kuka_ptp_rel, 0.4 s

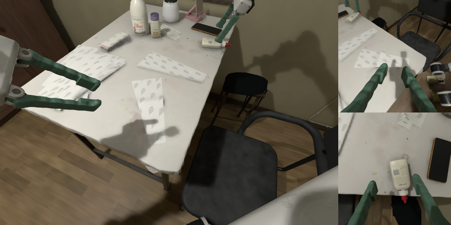R joints 145 39 -106 43 -73 22 39, 822 -496 91, 32 19 -93, 83 -52 18, 85. L joints 125 39 -56 123 -71 15 -102, 520 45 199, 2 -72 -70, -97 15 -18, 34. Torso joints 203. Camera 258 -27 435, 54 -21 -81, -37 -93 0

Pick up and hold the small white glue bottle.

R: PTP_REL {A1 -4.93, A2 -5.49, A3 -4.04, A4 -10.33, A5 6.60, A6 3.65, A7 -2.09}
R: GRIP(84.3)
L: PTP_REL {A1 -0.06, A2 -0.06, A3 -0.03, A4 0.12, A5 0.02, A6 -0.13, A7 0.09}
SET_torso({t1 0.8})
